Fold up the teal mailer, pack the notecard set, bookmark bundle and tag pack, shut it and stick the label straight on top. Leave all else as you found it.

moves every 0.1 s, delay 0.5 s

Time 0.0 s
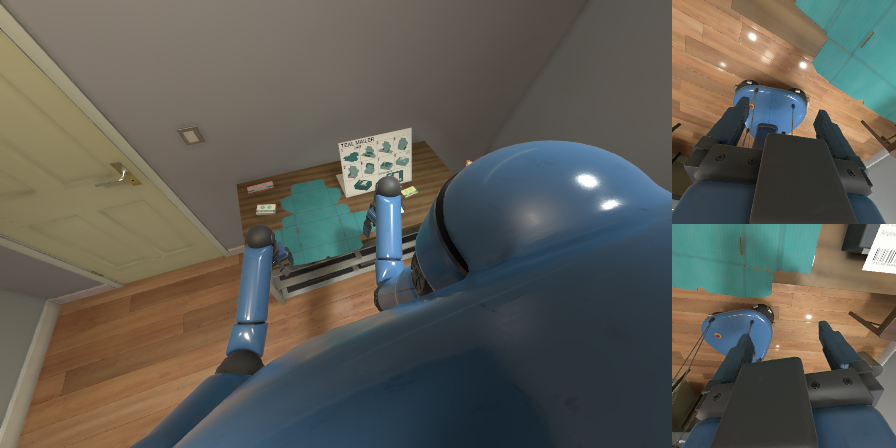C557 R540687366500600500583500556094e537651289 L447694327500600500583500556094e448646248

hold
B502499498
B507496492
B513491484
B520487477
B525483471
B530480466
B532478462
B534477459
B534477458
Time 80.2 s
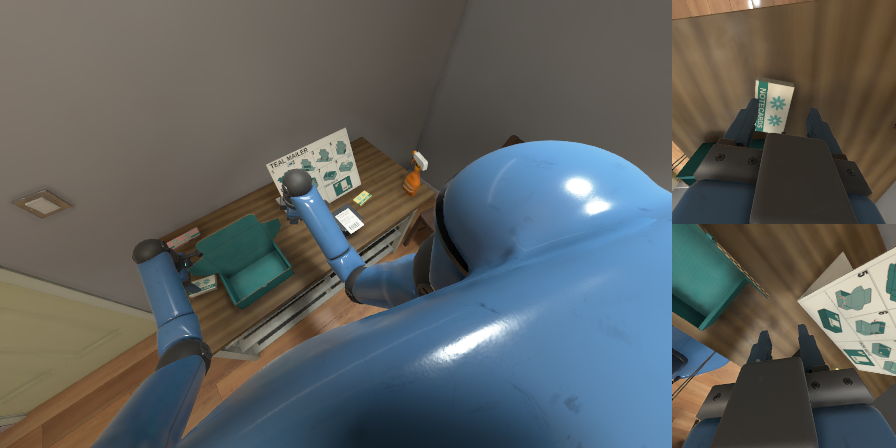C557 R463663364479595522496476597039e518648297 L374697317500600500465500594069e420639252

L500501500500500500496
L500507500
L500513501
L499515501
L500513500500500500496
L500508500
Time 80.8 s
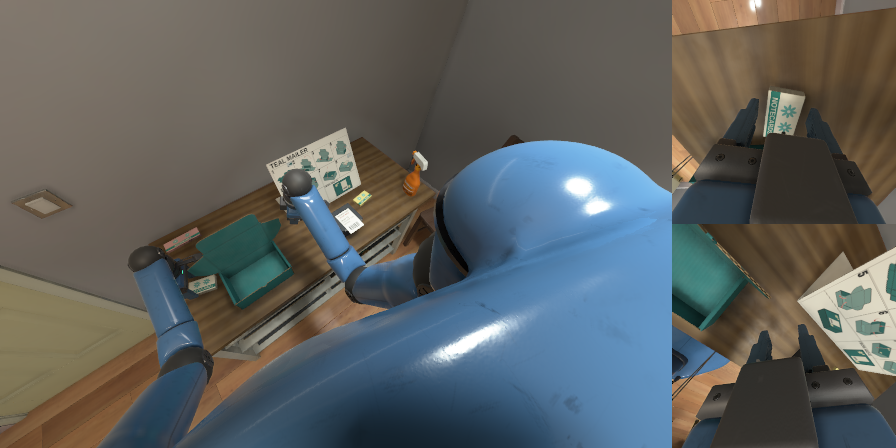C557 R463663364479595523496476597039e518648297 L373697313500600500465500594069e421641249

L500503500500500501496
hold
L500499499500500500496
hold
L500500500500500500496
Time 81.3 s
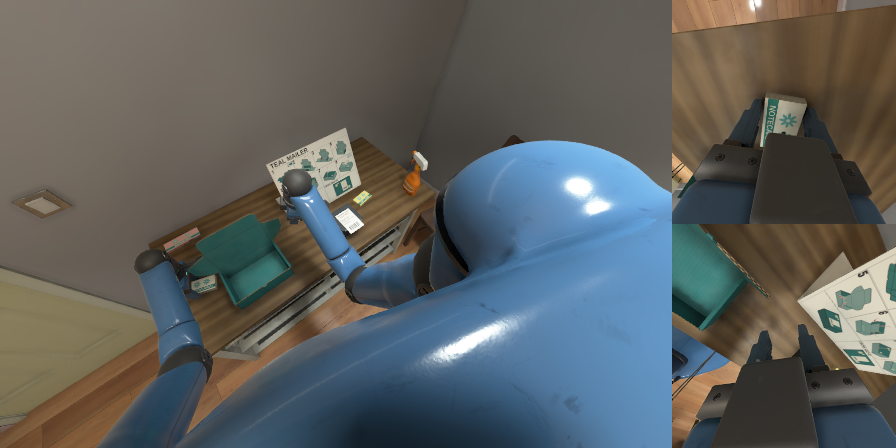C557 R463663364479595523496476597039e518648297 L373704313500600500465500594061e421641249

hold
hold
hold
L494491500501500501496
L488482500502500501500
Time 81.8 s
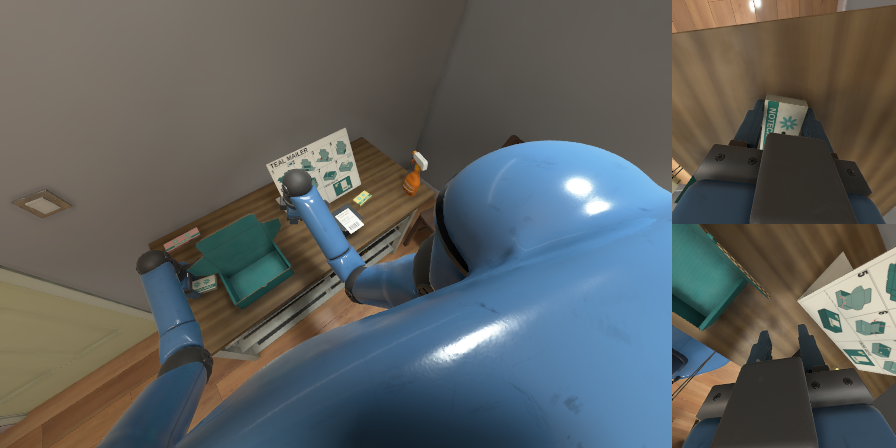C557 R463663364479595523496476597039e518648297 L373704313500600500465500594053e421641249

L485474500503499502500
L486467501504498504500
L490459503506498505500
L494452504507497505500
L496448505508496506500
L498447506509496507500
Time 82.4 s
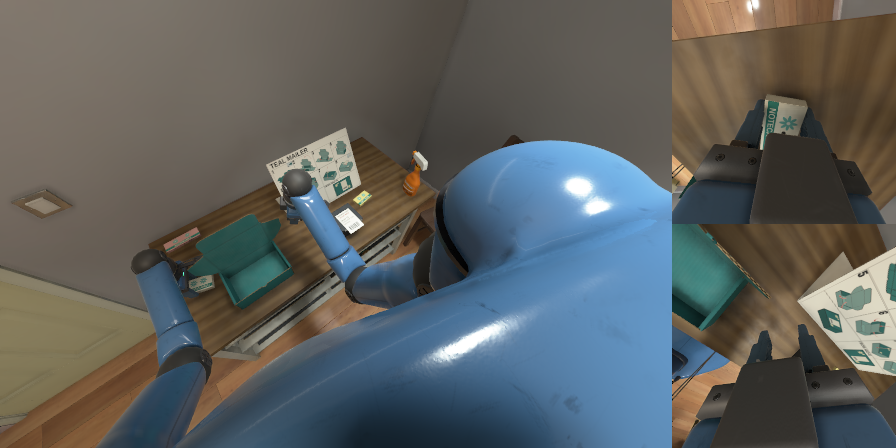C557 R463663364479595522496476597039e518648297 L371701313499600501465498594051e420641249

L501447504510497507500
L505449500511497507500
L517457492511497506500
L529468484510497504500
L538486478508497502500
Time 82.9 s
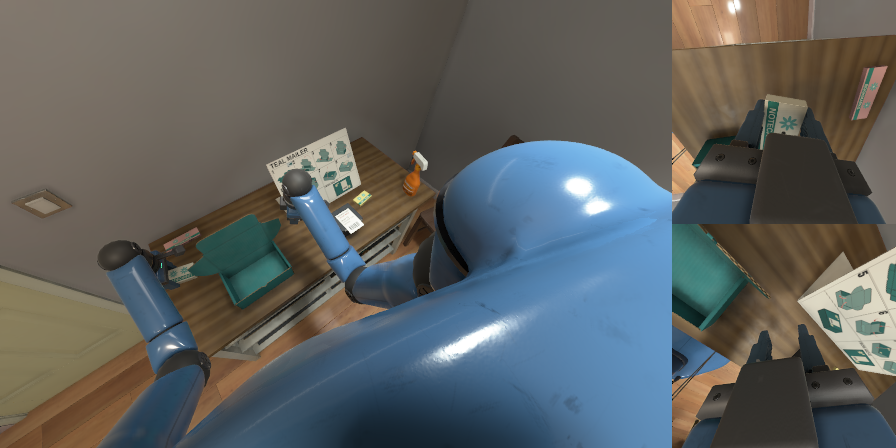C557 R463663364479595523496476597039e518648297 L365677315489599513461484591051e420641247

L543502477506497500500
L546514483504497497500
L548521491502497495500
L547526501499498493500
L545528510497498491500
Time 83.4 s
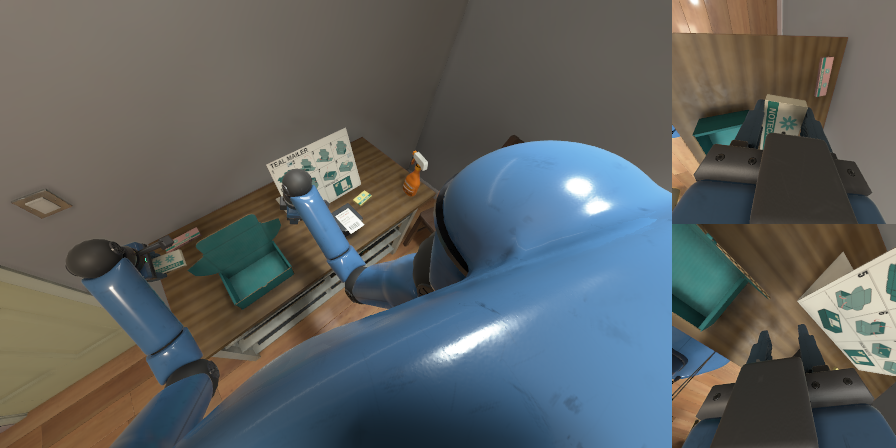C557 R463663364479595522496476597039e518648297 L372653313477592531459461582051e426645242

L542530517495498490500
L539530520493498491500
L536527520492497492500
L533525518491497493500
L527521514488498493500
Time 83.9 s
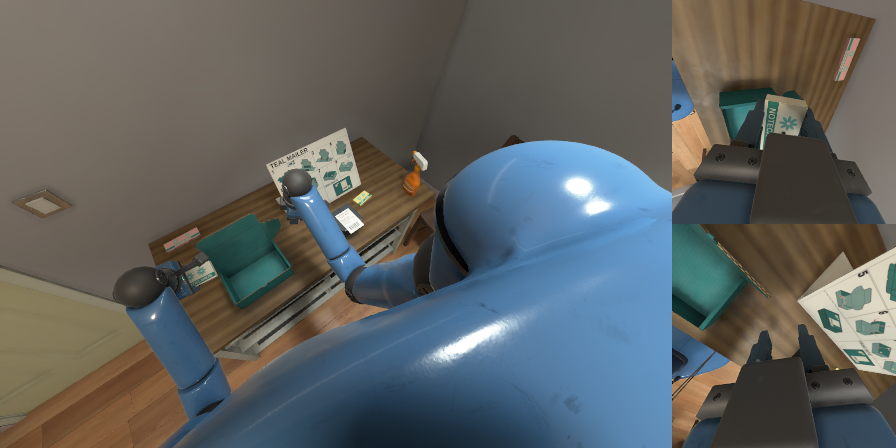C557 R463662364479595523496476597039e518648297 L397660306480591536452459577051e440651227

L521516510486498494500
L516514507486499495500
L511514504489499497500
L506509501494499498500
L502502500498500499500
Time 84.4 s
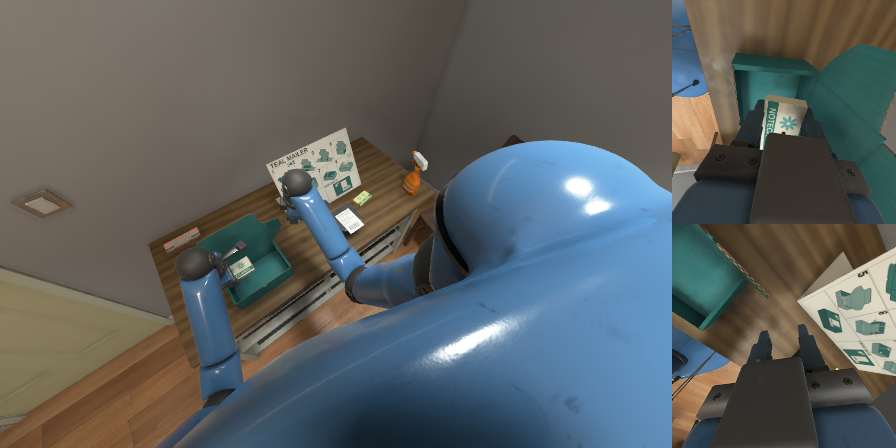C557 R463663364479595523496476597039e518648297 L418675315493597522443478579051e442651232

hold
hold
L500510500
L501521501
L501528500
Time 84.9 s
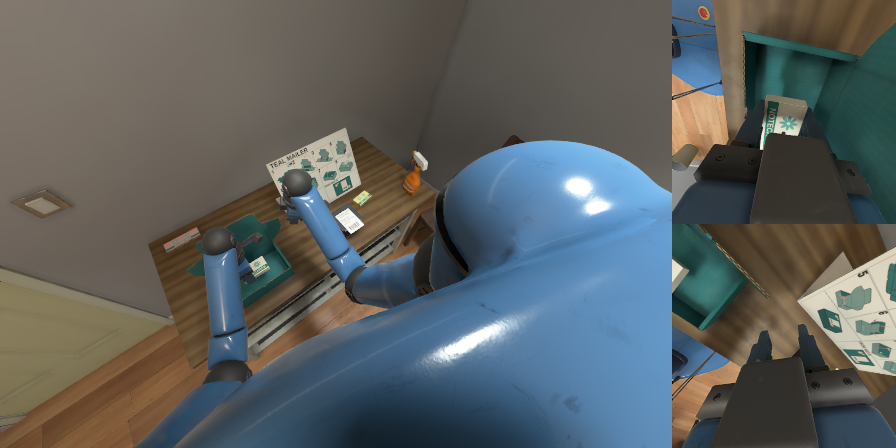C557 R463663364479595522496476597039e518648297 L426683318500600500440500580051e441647243

L500529500
L500527500
L500524500501499500514
L501519500
L500513499500500500500
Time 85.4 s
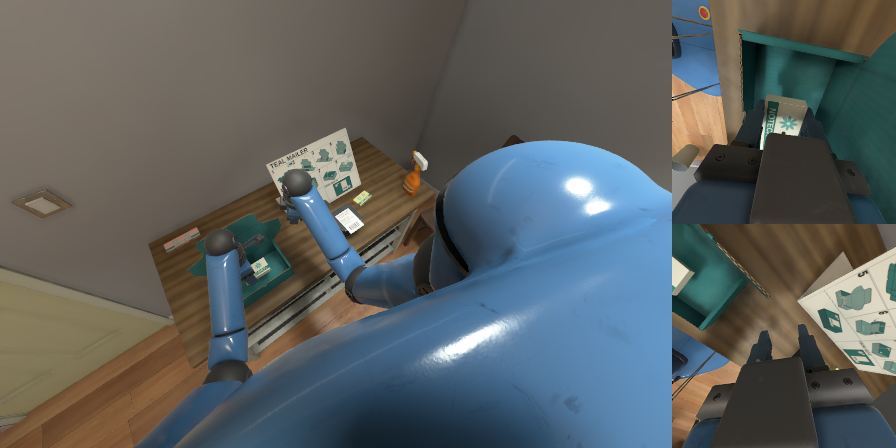C557 R463663364479595523496476597039e518648297 L426688319500600500440500580051e442647243

L500506500
L500502500
hold
hold
L500488500
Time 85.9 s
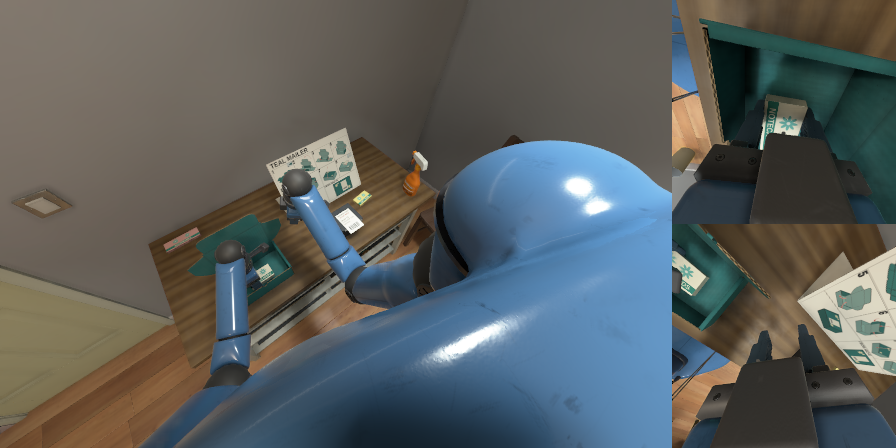C557 R463663364479595523496476597039e518648297 L426702319500600500439500580051e442648241

L499477499501500500500
L497471497502500501500
L494469494502499500496
L488469489502495500500
L482472484503492500500
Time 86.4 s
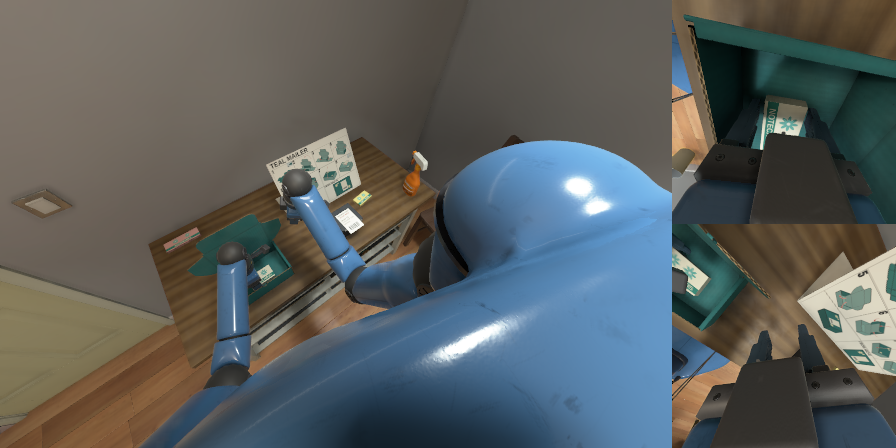C557 R463663364479595523496476597039e518648297 L426704319500600500440500580065e442648241

L474478476504490499500
L466484469505489499500
L461490465505488499500
L460494464505488498500
L459496466504488498500
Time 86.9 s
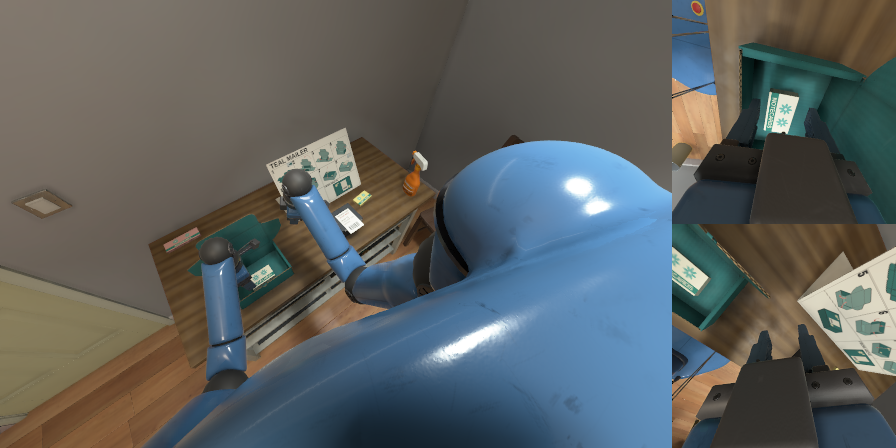C557 R463663364479595523496476597039e518648297 L422687315499600504436496577061e441649239

L457498468503488498500
L455501470503488498500
L453503473504488497500
L452504476504488497500
L451506479503488497500
